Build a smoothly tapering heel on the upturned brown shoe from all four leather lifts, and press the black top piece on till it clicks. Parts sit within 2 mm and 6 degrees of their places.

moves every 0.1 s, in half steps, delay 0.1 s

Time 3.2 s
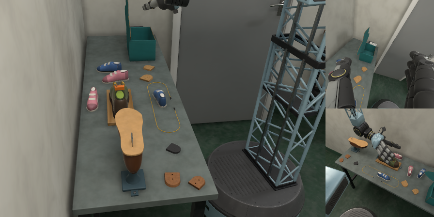C534 R505588595487532594592469523152t500408676i530590678m500590678r470590678e539454518

hold
Ri500503499r500503499
Ri500513494r500513494
Ri500520490r500520490
Ri500528482r500528482
Ri500522485r500522485
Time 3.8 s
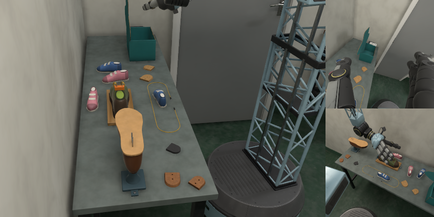C534 R505589595487532594592469523152t500408676i530605672m500590678r470605672e539454518

Ri500515489r500515489
Ri500508494r500508494
hold
hold
R497504504498500500500t500504500m500497500
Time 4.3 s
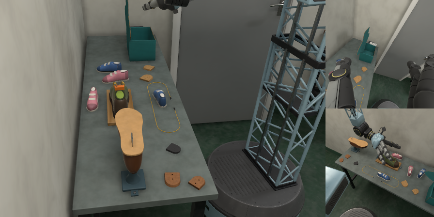C534 R505589595487532594592469523152t500407676i530624658m500590678r470624658e539454518

R492514511496500501500t500507500m500493500
R486528522489502504500t500510500m500490500
R479540529479504506500t500511500m500489500
R474554536468504511500t500510499m500489499
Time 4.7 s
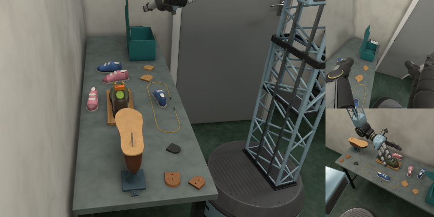C534 R503593598487537592593472524142t500416676i530624658m500581679r470624658e537455520

R471564542461504514500t500508499m500489499
R470574546454506519500t500507499m500490499
R468582545449508524500t500506500m500490500
R473580540453510524500t500507500m500489500
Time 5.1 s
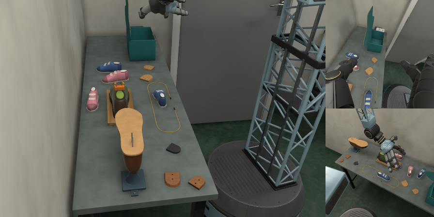C534 R496608607485560579596490526119t500425676i530624658m500568678r470624658e532455531

R480572533461510524500t500508500m500488500e468518559
R483566528466510523500t500508500m500488500
R483574528468514521500t500509500m500488500
R479586529470520521500t500509500m500488498e455546586
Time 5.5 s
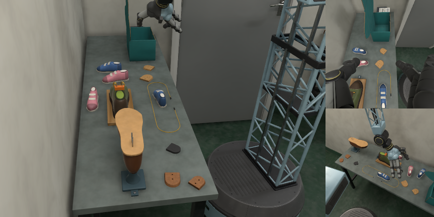C534 R491624613479576562598513517098t500433676i530624658m500555678r470624658e524459544

R479598529471524517500t500509500m500488492e454562581
R480602525474528512500t500509500m500493495e456570580
R482596521479528505500t500509500m500496494e461568574
R485586518484526499500t500509500m500498496e468570543
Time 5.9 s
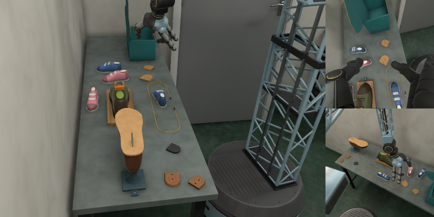C534 R487644619482584550597524495076t500443676i530624658m500542672r470624658e515472559

R487576516487524496500t500510497m500498496e476570512
R490564509489520494500t500511492e481562505
R491550505493516495500t500507496m500496498e486542536
R491544507495514495500t500510501i500498501m500485496r500498501e488530569
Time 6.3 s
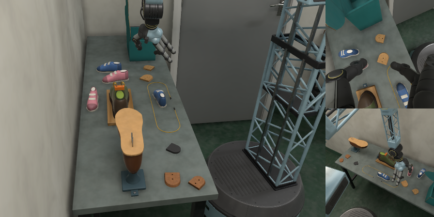C534 R485660621492589545595520477061t500455672i530624658m500539668r470624658e509486564

R492544509495514493500t500501497i500501499m500501500r500501499e491530578
R493548507495514491500t500504496m500499500e492540572
R493562505494516489500t500507496i500501499m500494498r500501499e491558574
R493576507493520485500t500499496i500505496m500505501r500504496e491578574
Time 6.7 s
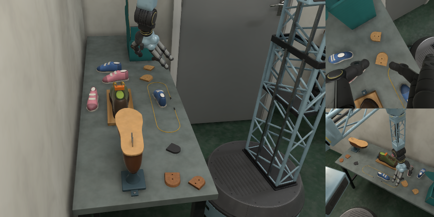C534 R484670623503590543593514466051t500460669i530622660m500535667r470622660e507494579

R495576507493518485500t500497497r500504496e494584568
R496566501494514489500r500505496
R498548500495510493500r500503497
R500534500497506495500r500504496
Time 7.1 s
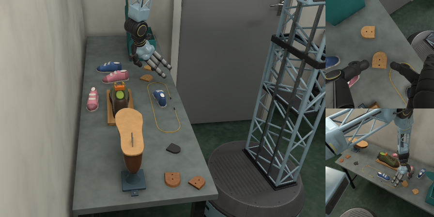C534 R483685624517591537589503454056t500460665i530623658m500539668r470622659e506510593

R500522502i500502498r500502498
R500516500498502500500
R500510500500502500500
R500506502
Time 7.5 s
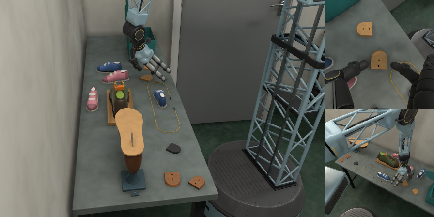C534 R483689624519591536588500452058t500458666i530623658m500539668r470625657e506516598

R500504500
R500502500
hold
hold
hold
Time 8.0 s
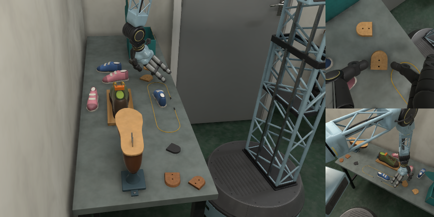C534 R483690624519591536588500452058t500458665i530623659m500539668r470625657e506518598

R500512500
R502524502
R503536505498498500500
R501538504
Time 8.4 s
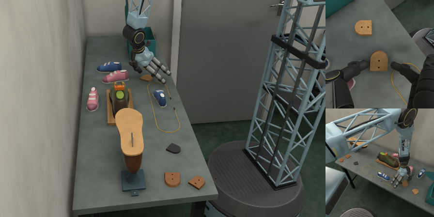C534 R483694624520591536588500452058t500458665i530623659m500539668r470625657e506520598

R502534502
R500522500
R500512498
Rt500501498i500502498m500498497
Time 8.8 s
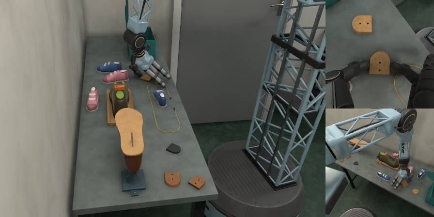C534 R483699625519591536588501452056t500460664i530623659m500539667r470625657e507526598

Rt500504494m500495493
hold
Rm500495496
R502502500500500498500t500501500m500500501
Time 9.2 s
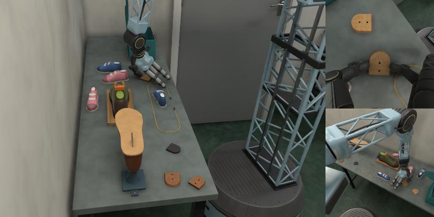C534 R483700625519592535588500453049t500463659i530622659m500535661r470626656e507527598

Rt500499504i500501499m500496500r500497503
Rt500500505i500499501m500495499r500493506
Rt500502502i500497502m500494497
R500500500i500497503r500493506
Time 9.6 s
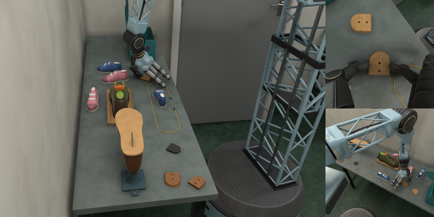C534 R483700625520591535588499452048t500462661i530621661m500534662r470624657e507527599

R500500500t500503498i500497502r500493506
Ri500495504m500496498r500492506
hold
R500498502t500505497i500495503m500495499r500493506
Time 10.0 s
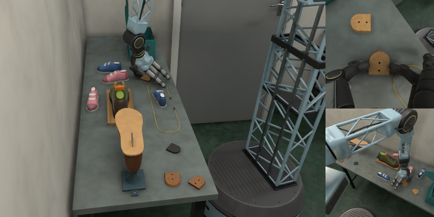C534 R484699625521591535588498452048t500462661i530616664m500533661r470622659e507527599

Ri500497502m500494498r500492506
R498498502t500505497i500497502m500493498
R500498500i500494504m500492497r500492506
R498498500
